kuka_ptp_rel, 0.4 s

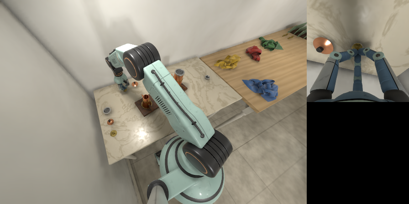R joints -16 55 66 -1 55 -64, 611 176 45, -1 0 -100, 16 99 0, 2, tips 0 -9 146, 8 4 146, -8 4 147. Torso joints 315. Base. Camera 31 182 701, 47 -22 -86, -42 -91 0

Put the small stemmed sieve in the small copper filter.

PTP_REL {A1 1.05, A2 -12.59, A3 15.59, A4 0.04, A5 -3.00, A6 -1.02}
GRIP(0.0)
